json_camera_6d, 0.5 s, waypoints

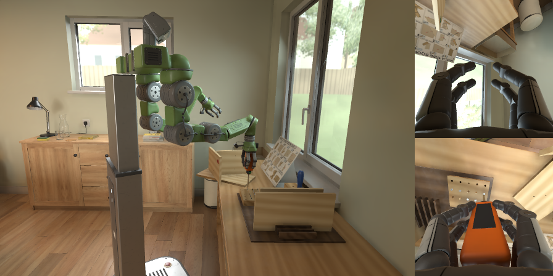R 239 161 1392, 0 98 21, -17 -20 96, 28, tips 18 -21 144, 18 23 145, -18 27 146, -18 -24 145. L 65 -177 1768, 56 53 64, -67 -16 72, 30, tips 19 23 146, 18 -23 146, -18 -23 146, -18 23 146. Base. Camera 1362, 1 -98 -20
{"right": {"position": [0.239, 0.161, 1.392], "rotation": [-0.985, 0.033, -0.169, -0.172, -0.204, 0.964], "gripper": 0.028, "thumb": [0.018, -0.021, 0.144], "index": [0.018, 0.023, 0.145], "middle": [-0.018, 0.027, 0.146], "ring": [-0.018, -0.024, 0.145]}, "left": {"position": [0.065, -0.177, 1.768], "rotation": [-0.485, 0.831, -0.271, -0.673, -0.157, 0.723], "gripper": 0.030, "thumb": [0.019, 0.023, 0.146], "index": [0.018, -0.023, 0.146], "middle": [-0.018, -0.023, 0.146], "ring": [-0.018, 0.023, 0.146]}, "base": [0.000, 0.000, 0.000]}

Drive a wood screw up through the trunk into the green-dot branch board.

{"right": {"position": [0.239, 0.163, 1.393], "rotation": [-0.985, 0.039, -0.168, -0.172, -0.205, 0.963], "gripper": 0.014, "thumb": [0.016, 0.014, 0.125], "index": [0.022, -0.026, 0.113], "middle": [-0.014, -0.025, 0.115], "ring": [-0.014, 0.025, 0.113]}, "left": {"position": [0.065, -0.177, 1.769], "rotation": [-0.484, 0.832, -0.271, -0.672, -0.155, 0.724], "gripper": 0.030, "thumb": [0.019, 0.023, 0.146], "index": [0.018, -0.023, 0.146], "middle": [-0.018, -0.023, 0.146], "ring": [-0.018, 0.023, 0.147]}, "base": [0.000, 0.000, 0.000]}
